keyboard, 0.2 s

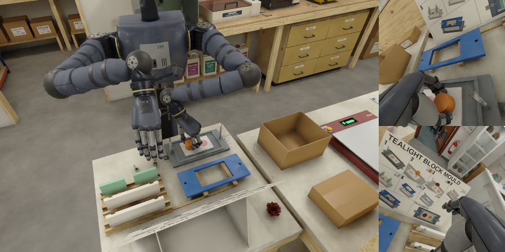R -114 493 489, 0 100 0, 17 0 -99, 96, tips 15 -12 123, 21 106 124, 4 106 125, -13 107 122, -28 104 102. L -27 731 699, 1 100 1, -78 0 62, 34, tips 14 -20 124, 24 -69 125, 6 -70 125, -10 -43 56, -22 -42 51. Base. Camera 774, -3 67 74, 100 4 0

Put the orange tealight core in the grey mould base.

L> r3 z5 thumb 0 4 0 index 0 -4 0 middle 0 -4 0
